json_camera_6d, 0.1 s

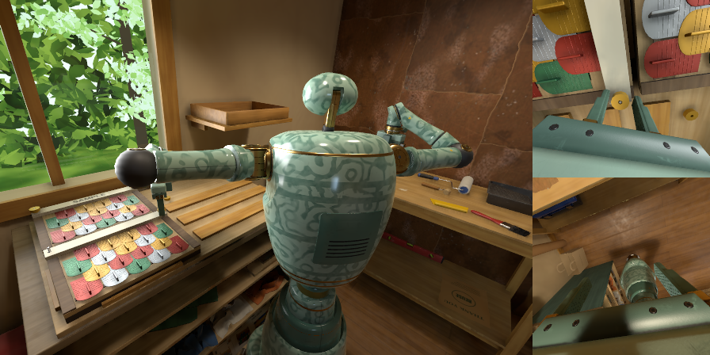R 562 -93 1127, -7 91 40, 65 34 -68, 110. L -398 120 901, -6 92 39, -42 -38 83, 41. Base. Camera 567, 6 -92 -40
{"right": {"position": [0.562, -0.093, 1.127], "rotation": [0.758, -0.213, 0.617, 0.649, 0.344, -0.679], "gripper": 0.110}, "left": {"position": [-0.398, 0.120, 0.901], "rotation": [-0.907, 0.115, -0.404, -0.416, -0.382, 0.825], "gripper": 0.041}, "base": [0.000, 0.000, 0.000]}

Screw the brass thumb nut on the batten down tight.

{"right": {"position": [0.562, -0.093, 1.127], "rotation": [0.758, -0.213, 0.617, 0.649, 0.343, -0.679], "gripper": 0.110}, "left": {"position": [-0.397, 0.120, 0.901], "rotation": [-0.599, 0.283, -0.749, -0.799, -0.280, 0.533], "gripper": 0.040}, "base": [0.000, 0.000, 0.000]}
